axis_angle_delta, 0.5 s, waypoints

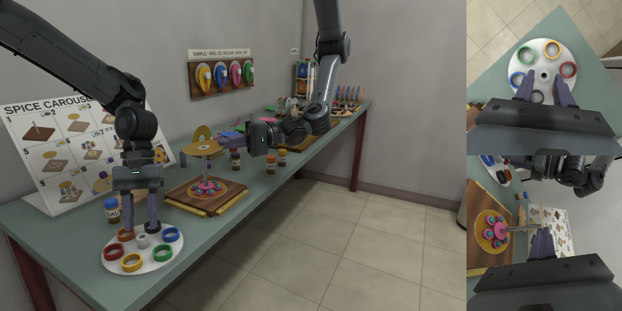R 192 -42 932, 64 76 -7, 4 6 100, 0. L 195 243 836, -24 29 -93, 76 65 0, 39. Base. Camera -257 527 1164, 55 -76 -35, -81 -58 -3

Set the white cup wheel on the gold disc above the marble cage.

right position: 0.1 0.1 -2.2; rotation: -0.31 0.90 0.31 1.0
left position: 0.1 0.0 -3.2; rotation: -0.79 -0.22 -0.57 0.9
base: 0.0 0.0 0.0
